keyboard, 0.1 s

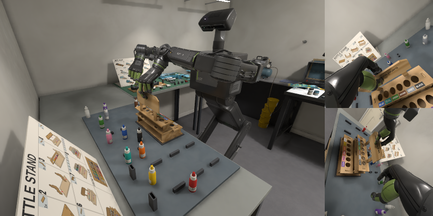R -160 260 916, -22 97 -8, 0 -9 -100, 26, tips 15 16 125, 15 72 126, 6 43 74, -10 40 66, -21 40 59. L -80 263 707, -3 100 -3, 80 4 60, 2, tips 15 -37 124, 23 -54 125, 6 -54 125, -10 -42 56, -22 -42 51. Base. Camera 1283, -1 42 91, 100 1 0

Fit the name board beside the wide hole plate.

R> x11 thumb 0 4 0 index 0 -3 0 L> f1 x2
